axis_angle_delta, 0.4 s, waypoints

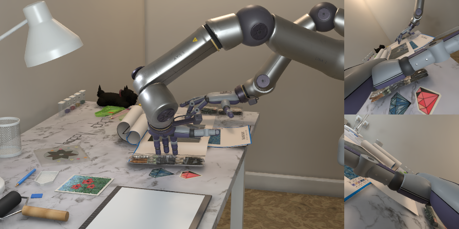R 640 167 725, 32 29 -90, 69 58 43, 100, tips 134 1 35, 29 117 136, 5 119 137, -21 151 116. L 374 589 761, 3 -17 -98, -75 65 -14, 106, tips 134 0 35, 28 -115 137, 5 -131 135, -18 -117 134. Camera -645 1591 1284, 69 -68 -26, -70 -71 0

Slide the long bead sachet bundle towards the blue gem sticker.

right position: -0.1 -0.1 -0.5; rotation: -0.57 0.82 0.03 1.3; gripper: 9.8; thumb: 0.0 0.0 0.0; index: 0.0 -0.2 0.1; middle: 0.0 -0.3 0.1; ring: 0.0 0.0 0.0
left position: 0.6 -0.2 0.2; rotation: -0.01 -0.03 -1.00 2.8; gripper: 10.5; thumb: 0.0 0.0 0.0; index: 0.0 0.0 0.0; middle: 0.0 0.0 0.0; ring: 0.1 0.1 0.0
